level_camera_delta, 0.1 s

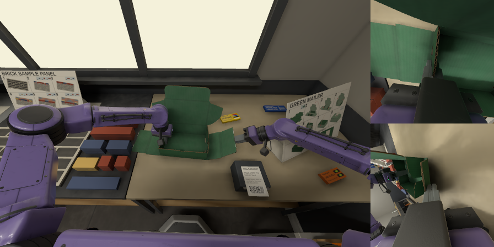R 233 552 358, -74 65 17, 67 74 3, 0. L -110 604 391, 1 100 3, 99 0 -11, 6. Base. Head 2 50. Camera 1426, 0 76 65, 100 0 0

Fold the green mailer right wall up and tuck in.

R467494512499502489532 L500504500500500500494 B500500500 E500500
